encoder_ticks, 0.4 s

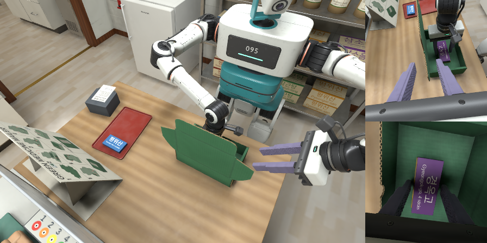R joints 96 9 -105 84 -82 77 -16, 457 8 832, 0 0 -100, 100 1 0, 65. L joints 110 48 -99 70 -38 83 -68, 540 190 1076, 0 -70 -71, -100 0 0, 46. Torso joints 305. Base. Camera 904 176 1620, -52 -36 -77, -53 85 -4
3141,2146,856,3009,1109,2922,1862,65,3302,2597,920,2840,1613,2992,1280,46,305,0,0,2048

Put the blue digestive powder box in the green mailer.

3154,2149,865,3012,1120,2936,1861,65,3302,2597,921,2840,1613,2992,1280,46,305,0,0,2048
